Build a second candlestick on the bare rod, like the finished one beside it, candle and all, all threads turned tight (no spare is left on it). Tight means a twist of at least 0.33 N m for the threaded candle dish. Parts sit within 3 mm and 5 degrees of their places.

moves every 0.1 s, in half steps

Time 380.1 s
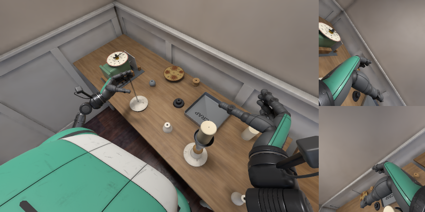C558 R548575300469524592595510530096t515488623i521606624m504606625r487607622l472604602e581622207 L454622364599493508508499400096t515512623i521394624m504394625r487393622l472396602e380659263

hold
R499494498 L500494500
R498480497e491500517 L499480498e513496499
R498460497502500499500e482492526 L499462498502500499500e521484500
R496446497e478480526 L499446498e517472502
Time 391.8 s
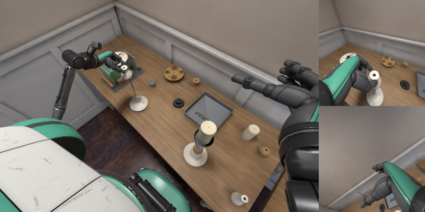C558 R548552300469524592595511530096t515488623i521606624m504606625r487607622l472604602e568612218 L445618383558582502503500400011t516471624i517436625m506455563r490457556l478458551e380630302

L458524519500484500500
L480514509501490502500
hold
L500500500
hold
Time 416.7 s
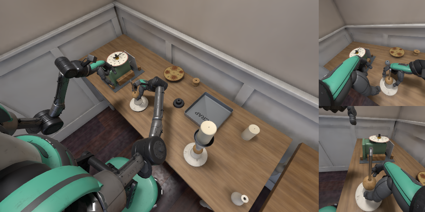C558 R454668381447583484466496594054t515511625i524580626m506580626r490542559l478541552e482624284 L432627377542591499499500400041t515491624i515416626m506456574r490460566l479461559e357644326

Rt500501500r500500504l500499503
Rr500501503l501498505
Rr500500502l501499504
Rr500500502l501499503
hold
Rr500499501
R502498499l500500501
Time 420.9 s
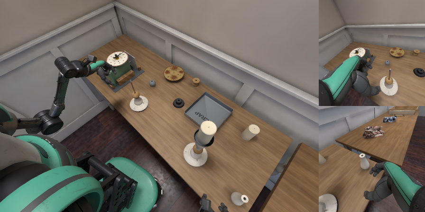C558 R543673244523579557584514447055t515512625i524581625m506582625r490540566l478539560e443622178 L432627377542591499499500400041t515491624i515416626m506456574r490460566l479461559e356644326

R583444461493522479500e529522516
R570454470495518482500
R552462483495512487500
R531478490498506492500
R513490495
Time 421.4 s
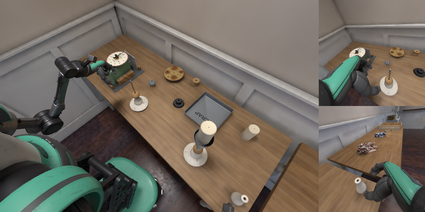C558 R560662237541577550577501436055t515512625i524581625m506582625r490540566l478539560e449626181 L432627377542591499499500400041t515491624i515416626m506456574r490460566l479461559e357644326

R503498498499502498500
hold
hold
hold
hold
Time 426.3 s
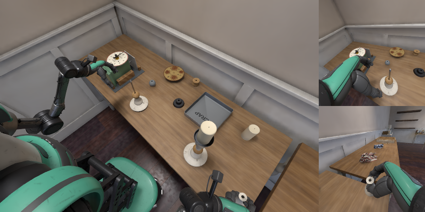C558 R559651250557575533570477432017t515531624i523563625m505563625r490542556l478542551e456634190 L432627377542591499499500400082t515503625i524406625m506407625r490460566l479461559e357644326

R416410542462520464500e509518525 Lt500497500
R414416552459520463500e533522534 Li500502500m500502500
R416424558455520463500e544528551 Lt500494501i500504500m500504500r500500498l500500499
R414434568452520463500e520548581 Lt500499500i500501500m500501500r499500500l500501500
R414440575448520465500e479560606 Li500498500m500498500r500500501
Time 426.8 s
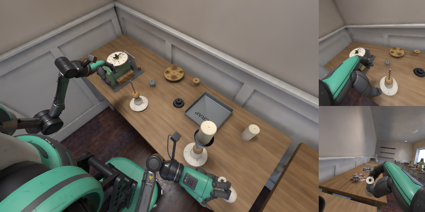C558 R538630261581558495543434439017t515531624i523563625m505563625r490542556l478542551e461641201 L432627377542591500499500400073t515497625i524410625m506409625r490460565l479461559e356644326

R415450586447518466500e457558616 Ll500500501
R414456593443518468500e475540603
R418466600441518468500e499524590
R422476603440518469500 L503496498500502500500
R428486606438516470500 L519488494502510503500
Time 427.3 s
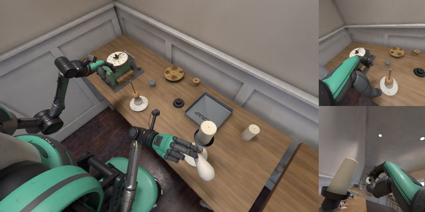C558 R517618283589523460513404475017t515531624i523563625m505563625r490542556l478542551e456650226 L432627377542591499499500400077t515499625i524407626m506407625r490460566l479461560e357644326

R429494608436516471500 L537476489504520507500
R433502610435514474500 L553464484505530509500e526466554
R435508614434514475500 L561458482506536510500e529456564
R440514614431514479500t503526490i498485495r500501499e525496553 L565454482507538512500e538450564
R443520612431514479500e545490548 L570450482507540512500e543442561
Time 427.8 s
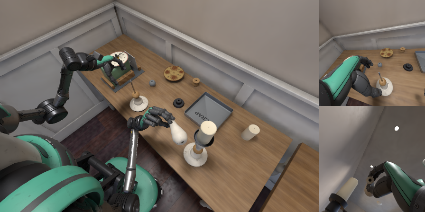C558 R500618310582477448492405530017t515531624i524563625m505563625r490543556l478542551e458651242 L445619373533594494473503404077t515499625i524407626m506407625r490460566l479461560e364635338

R448526609429512480500e548486542 L573448480507542512500e544434558
R454530606429512482500e541486537 L573448480507542512500e541426557
R458534601427510483500e534486529 L572452478507542512500e539420554
R461536595427510483500e527490519 L572458476507540512500e536416549
R466536587426510486500e512494505 L571464475507538512500e534416541
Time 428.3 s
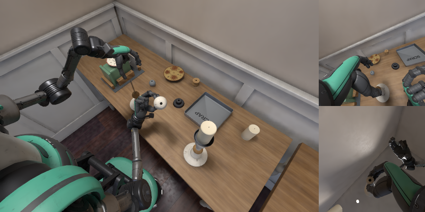C558 R489624336570437466486441580017t515531624i524563625m505563625r490543556l478542551e468648251 L463606368519598490440503420077t515499625i524407625m506407625r490460566l479461560e375616352

R471536580427508488500 L569470476506536510500e534418532
R475534566431506490500 L563474477505534509500e532428521
R482532554436504492500 L555480479504530507500e529440511
R487524539450504493500 L543486483503522505500e523450508
R493516524465502494500 L532492487502516503500e513458507
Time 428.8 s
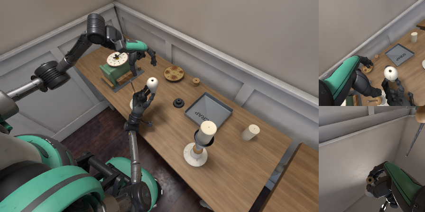C558 R483631353564423501490493599017t515531624i524563625m505563625r490543556l478542551e467649248 L478600362507599491421500439077t515499625i524407625m506407625r490460566l479461560e383598357

R496508514480500497500 L517498493501508502500e505476504
hold
hold
hold
L508518489502500503500t500499500i500502500m500503500
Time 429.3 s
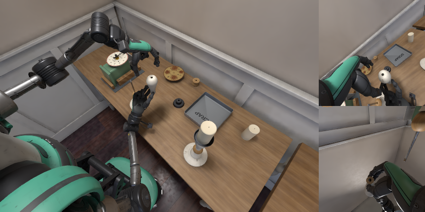C558 R483632355563422507490501599017t515531624i524563625m505563625r490543556l478542551e467649247 L480600361506599491418500442077t515499625i524407626m506407625r490460566l479461560e383595358

L515536478504502507500t500496500i500504500m500505500
L519548473507502508500i500505500
L517546477506500506500t500496500i500505500m500504500
L509540483t500497500
L502530492i500501500
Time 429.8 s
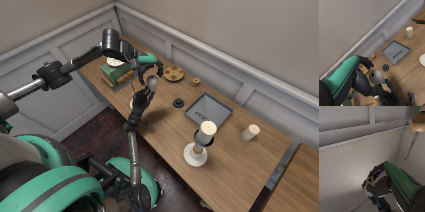C558 R483632355563422507490501599017t515531624i524563625m505563625r490543556l478542551e467649247 L483610357501600495418498443067t515495625i524413625m506413625r490460566l479461560e386598355

L499516498t500491500i500504500m500505499r500500498l500500498
Lt499500500i500501500m500501500r499500500l501500500
Lt500494500i500503500m500503500r500500499l500500499
Rt502526490i497484494 Lt500503500i500498500m500498501r500500501l500500501
Lt500499500i500502500m500503500
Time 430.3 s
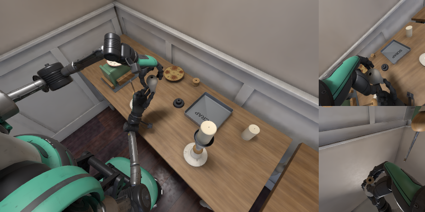C558 R483632355563422507490501599017t515531624i523563625m505563625r490543556l478542551e467649247 L484613356501600495418498443060t515490625i524415626m506416626r490460566l479461559e386600355

L500500500t500497500i500505500m500505500
Lt500497500i500505500
L502502499501500502500t500497500i500505500m500505500
Lt500497500i500505500m500505500
L500500500t500496500i500505500m500505500
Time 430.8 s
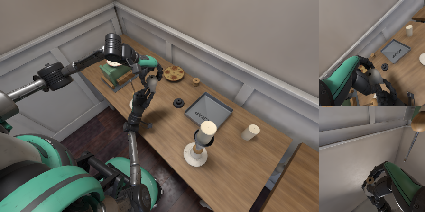C558 R483632355563422507490501599017t514531624i523563625m505563625r490543556l478542551e467649247 L484613356500600495418497442048t515486625i524423626m506424626r490460566l479461560e386600355

Lt500496500i500505500m500505500
Lt500499500i500501500m500501500
Lt501489498i499505499m500505498r500500499l500500499
Lt501477496i499510498m500510497r500500497l501500497
Lt502471493i499514497m500514496
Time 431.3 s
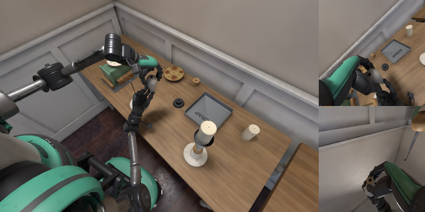C558 R483632355563422507490501599017t514531624i523563625m505563625r490543556l478542551e467649247 L484613356500600495418497443043t515483624i524425625m506426625r490460564l479461558e386600355

Lm500513496r500500497l501499497
Lt502471492i498516496m500516495r500500497
Lr500500497l500500498
Lr500500497l500500498
hold
Lr500499497l500499498
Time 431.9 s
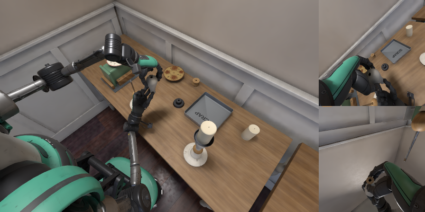C558 R483632355563422507490501599017t514531624i523563625m505563625r490543556l478542551e467649247 L484613356500600495418497442042t515483624i524426625m506426625r490460559l479460554e386600355

hold
hold
L500496500r500499498l500499498
hold
hold
Lr499498499
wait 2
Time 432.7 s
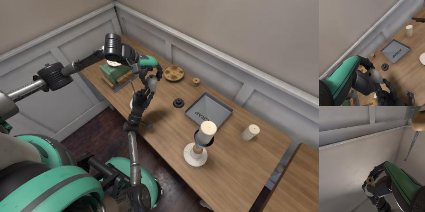C558 R483632355563422507490501599017t514531624i523563625m505563625r490543556l478542551e467649247 L484613356500600495418497443042t515483624i524426625m506426625r490457556l478458551e386599355

Rt502513496i499492497m500494497
R499502498t501500500i500499500m500499500 L499496498
Rt500499500i500501500m500501500
Rt500499500i500502500m500502500
Rt500499500i500502500m500503500 L500498500
Rt500498500i500503500m500503500
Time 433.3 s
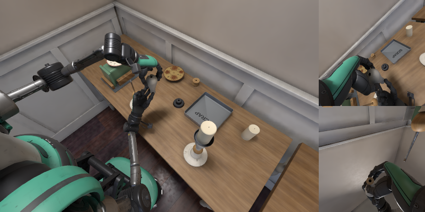C558 R483632355563422507490501599022t514528624i523565626m505565625r490543556l478542551e467649247 L484613356500600495418497442042t515483624i524426625m506426625r490457556l478458551e386599355

Rt500492500i500508500m500508500r500498504l500499503
Rt501487500i500513500m501513500
Rt501487500i500513500m501513501r500498507l501498506
Rl501499503
Rm500503500r500500504
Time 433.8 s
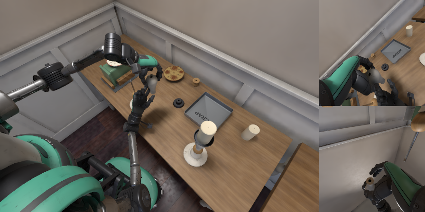C558 R483632355563422507490501599051t515514624i523580626m506581626r490540563l479539556e467649247 L484613356500600495418497442042t515483624i524426625m506426625r490457556l478458551e386599355

Rr500500502l500500502
Ri501500500r500500502
hold
Rr500500501l500500502
hold
hold
L500498500
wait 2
R490512499
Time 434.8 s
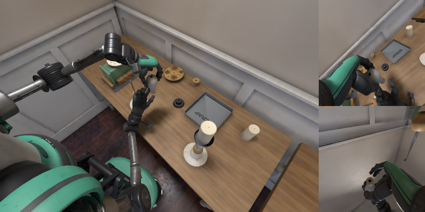C558 R483632355563422507490501599054t515512624i524581626m506581625r490541566l478539559e467649247 L484613356500600495418497442042t515483624i524426625m506426625r490457556l478458551e386599355

R473532497
R457550496 L498484501
R451558498498500497500 L497462504
R467534507490496487500 L483454519
R502492524480492472500 L457470547501500497500
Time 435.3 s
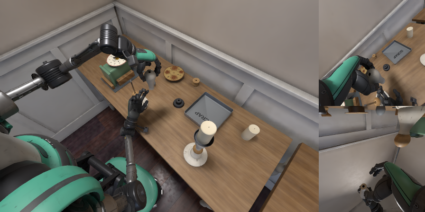C558 R474642356558419512488506599054t515512624i524581626m506581625r490541566l478539559e463649249 L481606359500600496418498443042t515483624i524426625m506426625r490457556l478458551e387597356

R528454537473490460500 L432492572
R533440543470490455500 L422508587501500497500
R528438542468490451500 L425520587500500496500
R520440537470492450500 L434530580502500495500e421522514
R513442532474492448500 L448532563502500495500
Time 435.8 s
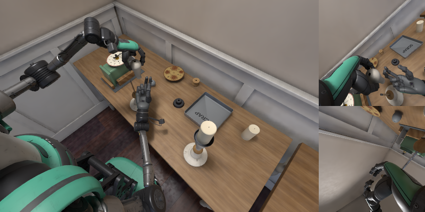C558 R479629366524410536489534593054t515512624i524581626m506581625r490541566l478539559e480644246 L465609378504600496418501442042t515483624i524426625m506426625r490457556l478458551e368601361

R507446528475492447500 L460522543t503471492
R505450525475492447500 L475512525501500497500
R500458521475494447500 L490502510
R498462517477494446500
R494464515479494445500
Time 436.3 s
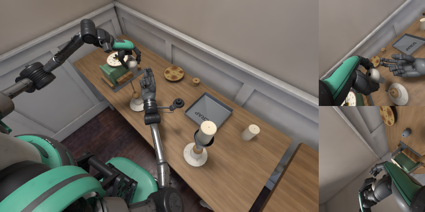C558 R478617373481419555505555583054t515512624i524581626m506581625r490541566l478539559e494636244 L459613384506600497418504443041t516483624i524426625m506426625r490457556l478458551e361604362

R494468510479494445500
R492474507479494445500
R494478501479496445500
R495480498479496445500
R497482495481494444500
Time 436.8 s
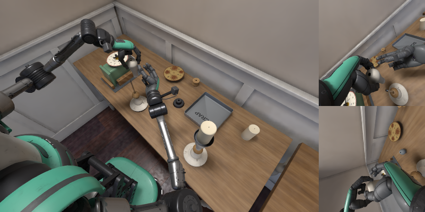C558 R474611375443453567533561572054t515512624i524581626m506581625r490541566l478539559e505625243 L459613384506600497418504442041t516483624i524426625m506426625r490457556l478458551e361604362

R500486491481494444500e555420499
R504490486479496445500e549418498
R506492483479496445500
R511494478479496445500
R513496474479496445500
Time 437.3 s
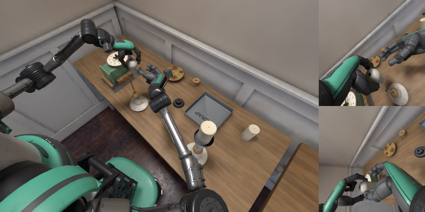C558 R476611371428498569559551563054t515512624i524581626m506581625r490541566l478539559e517605241 L459613384506600497418503442041t516483624i524426625m506426625r490457556l478458551e361604362

R518496470479496445500
R523496467477494446500
R527496462475496447500
R531496457475496447500
R535494451475498447500
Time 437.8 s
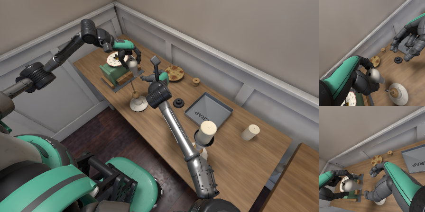C558 R483612361436545563577531556054t515512624i524581626m506581625r490541566l478539559e521592237 L460613384506600497418504443041t516483624i524426625m506426625r490457556l478458551e361604362

R539492446474498448500
R543490442471498448500 Lt501471493
R547490437469500449500
R548488434471500452500
R548486434471502456500
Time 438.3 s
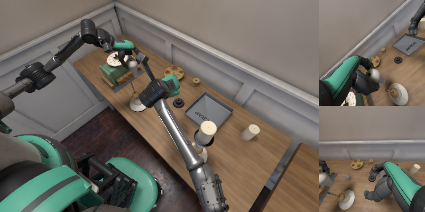C558 R495611345464581546586509551054t515512624i524581626m506581625r490541566l478539559e522584231 L459613384506600497418503443042t516483624i524426625m506427625r490457556l478458551e361604362

R540488444476502465500
R529490457481502474500
R518494474489500483500
R508496489
hold
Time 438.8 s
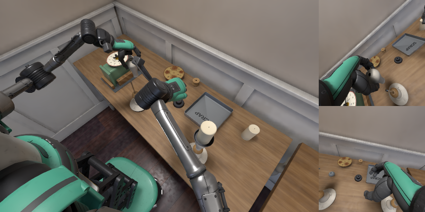C558 R501610336479591536587500549054t515512624i524581626m506581625r490541566l478539559e521582228 L459613384506600497418504442042t516483624i524426625m506427625r490457556l478458551e361604362

hold
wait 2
L478502489
L460506481499500503500
L457510480
L470510487501500502500
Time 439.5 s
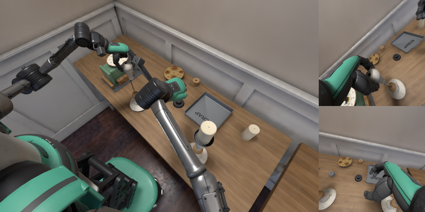C558 R501610336479591536587500549054t515512624i524581626m506581625r490541566l478539559e522582228 L454614381505600497418503442042t516483624i524427625m506427625r490457556l478458551e355605361

L484508493
hold
L502500499
hold
hold
L500502500
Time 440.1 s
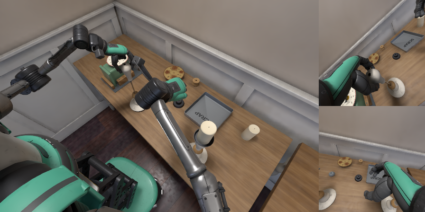C558 R501610336479591536587500549054t515512624i524581626m506581625r490541566l478539559e522582228 L452615380505600498418503442042t516483624i524427625m506427625r490457556l478458551e354606361

L501506502498500501500
L503506501
L502506499
L499504498
L497504499
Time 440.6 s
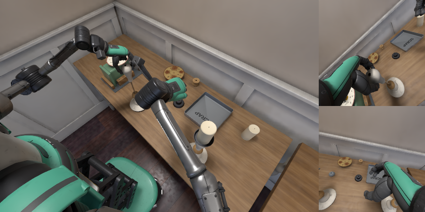C558 R501610336479591536587500549054t515512624i524581626m506581625r490541566l478539559e522582228 L452617381504600497418502442042t516483624i524427625m506427625r490457556l478458551e354606361

L498502501
L500504500
L500506500
L500508500
L500508500
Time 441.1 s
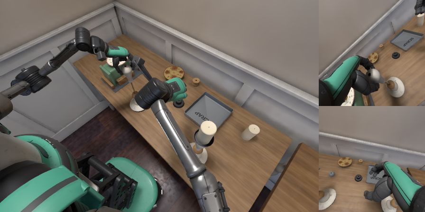C558 R501610336479591536587500549054t515512624i524581626m506581625r490541566l478539559e522582228 L452618381504600497418502442042t516483624i524427625m506427625r490457556l478458551e353607361

L499508498
hold
L500502500
hold
hold
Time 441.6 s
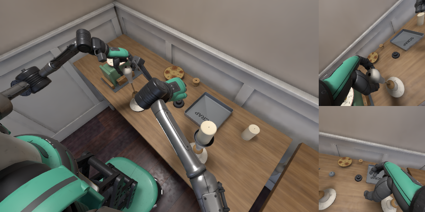C558 R501610336479591536587500549054t515512624i524581626m506581625r490541566l478539559e522582228 L452619381504600497418502442042t516483624i524427625m506427625r490457556l478458551e353608360

L499522498
L499546498
L499566498
L499570498502500499500
L499570498
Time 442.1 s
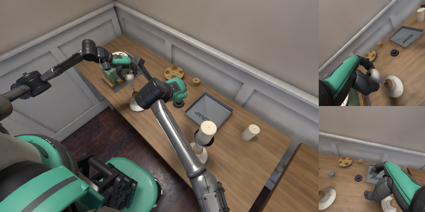C558 R501610336479591536587500549054t515512624i524581626m506581625r490541566l478539559e522582228 L452631381504600497418502442042t516483624i524427625m506427625r490457556l478458551e350613358

L499566498
L500554500
L500540500e493508495
L499526498
L499516498
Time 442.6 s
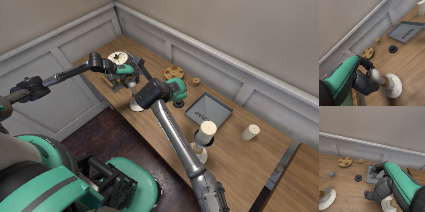C558 R501610336479591536587500549054t515512624i524581626m506581625r490541566l478539559e522582228 L452644381505600498418502442042t515483624i524427625m506427625r490457556l478458551e348616356

L500508500
hold
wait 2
Rt500499500i499502500
Rt500494501i498508501m500490497
Rt500485501i495515501m499471479
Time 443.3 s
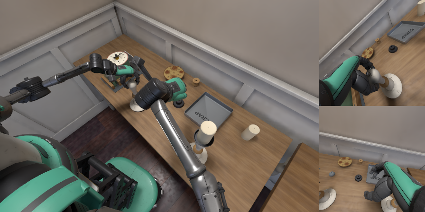C558 R501610336479591537587500549056t515510625i523584626m506578624r490541566l478539559e522582228 L452645381505600498418503442041t515483624i524427625m506427625r490457556l478458551e347617355

Rt500480499i494520498m500465460
Rt500483498i494515497m501477457
Rm501492476
Ri498503499m500498492
Rm500500496
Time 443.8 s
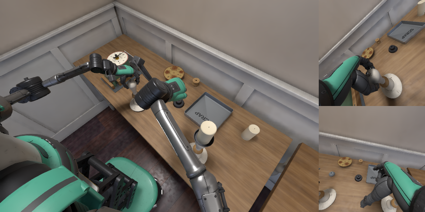C558 R501610336479591537587500549071t515489623i516606624m506543578r490541566l478539559e522582228 L452645381505600498418503442041t515483624i524427625m506427625r490457556l478458551e347617355

hold
L500500500
hold
hold
hold
R495528512503504501500t500508501i499496501 Lt501482497i499509499m500509498
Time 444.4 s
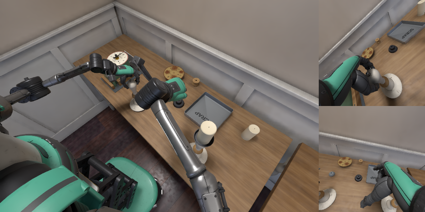C558 R501610336479591537587500549071t515489623i515606624m506544575r490541566l478539559e522582228 L452644381505600498418503442041t515483624i524427625m506427625r490457556l478458551e348617355

R489562526504510500500t500514501i499490502 L497502499t500497500i500502500m500502500
R483596535505514502500t500515501i500489502 Lt500501500i500499500m500499500
R480610534508518502500t500511500i500487500 Lt500501500i500499500m500499500
R478622522511520503500t500505500i500490500 Lt500502500i500498500m500498500
R480618509513522502500t500505500i500498500m500500499 Lt500502500i500498500m500498500
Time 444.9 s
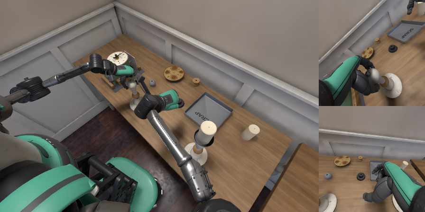C558 R497636344483588545593499536044t515506624i515588626m506544575r490541566l478539559e521591236 L452645381505600498418502442046t515486624i524424625m506424625r490457556l478458551e347617355

R483592498511518503500t501514499i501490500m500500497r500500498l501500498 Lt500506500i500493500m500493500r500502502l500501502
R490560494508512502500t500502500i500498500m500500499r499500500l501500500 Lt500510500i500488500m500488500r500501504l500501503
R496542493505510502500t500506500i500491500m500500499r500500499l500500499 Lt500513500i499485500m500485500r500503505l501503504
R496542493504510503500t500493500i500503499m500500502r500500501l500500501 Lt500509500r500501506l501501505
R493542492504510503500i500503500e500502512 Lr500500504
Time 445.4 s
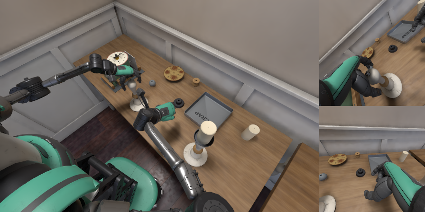C558 R495651343487584552597499526037t515511624i515583625m506544574r490540565l479539559e519599238 L452645380505600498418503442076t515499625i523408625m506408626r490460562l479461556e347617355

R494542494505510502500t500494500i500505500m500500501e508466530 L500496500r500500504l500500503
R500542496505512502500e511432553 L500488500r500500502
R507542496504514503500e507420567 L498480501r500500502l500500502
R513542495503516501500e499428569 L498476501
R515544494503516501500e491448567 L498476501r500500501l501500501
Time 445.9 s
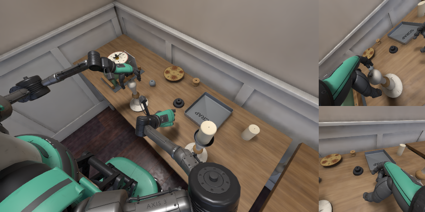C558 R496662342492582557599500514042t515507624i515586626m506544574r490540566l479539559e520586251 L452641381505600498418503442078t515500625i523407625m506407625r490459566l478461559e347616356

R513544495505516502500e487466562 L500474500
R521548509505522502500e482492563 L497466499
R542552543507530501500e474520569 L495442503
R556550572507534501500 L476434511495492496500
R556538585506528499500 L443450525486482487500
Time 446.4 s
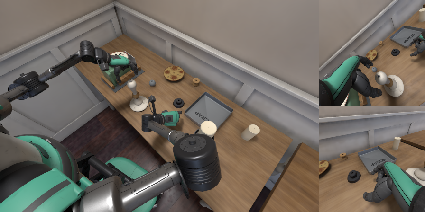C558 R507674352505577563600501492042t515507624i515586626m506544574r490540566l479539559e515586268 L449629382507600496420503440078t515500625i523407625m506407625r490460566l479461560e347612358

R546520579503522498500 L410474532478472480500
R532508562502514499500 L387496531474466478500
R519504538500508500500 L383508524474464478500
R509500516 L389510514477466479500
L409506505480470481500
